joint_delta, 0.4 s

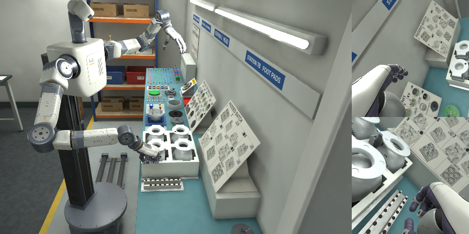R joints 23 54 -39 103 54 -47 4, 537 -268 163, 5 3 -100, 87 49 6, 5, tips 17 33 107, 18 61 108, 6 43 74, -10 40 66, -22 39 60. L joints 80 72 -38 111 92 -95 15, 470 343 572, 0 0 -100, -93 38 0, 96, tips 15 21 118, 21 -114 119, 4 -115 121, -13 -115 117, -28 -113 96. Torso joints 861. Base. Camera 858 -1173 929, -20 86 -47, 97 24 4

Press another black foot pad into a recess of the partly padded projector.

R459443466370495617418501t500500500i500500500m500500500r500500500l500500500 L501500500501500499501500t500500500i500499499m500499499r500501500l500500500 B500500500
